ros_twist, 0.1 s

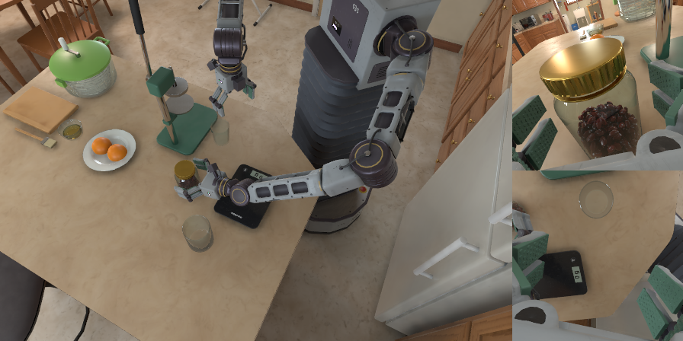R 539 108 251, -1 1 -100, -94 -35 0, 110. L 753 220 72, 71 -66 -25, -68 -73 0, 112. Camera 719 865 1056, -17 -51 -84, -95 32 0

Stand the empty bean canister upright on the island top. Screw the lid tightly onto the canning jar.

right_twist: {linear: {x: 0.000, y: 0.000, z: 0.000}, angular: {x: 0.00, y: 0.00, z: 0.00}}
right_gripper: {position: 0.110}
left_twist: {linear: {x: -0.011, y: 0.000, z: 0.013}, angular: {x: 0.00, y: 0.00, z: 0.00}}
left_gripper: {position: 0.112}
